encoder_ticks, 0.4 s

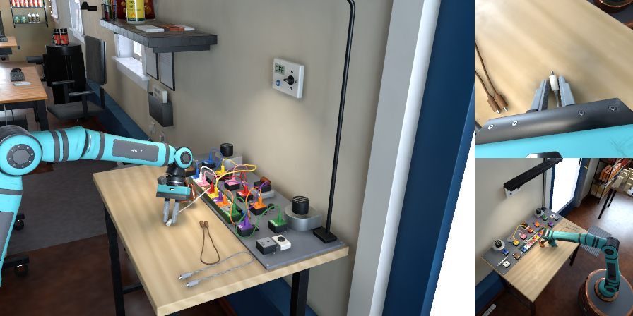R joints 8 18 93 -17 92 -34, 715 -153 17, -42 -24 -88, -49 87 0, 21. Camera -128 -1201 802, 70 61 -38, 66 -75 2
2135,2250,3111,1855,3099,1660,21

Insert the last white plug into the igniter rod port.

2135,2250,3110,1855,3100,1660,0
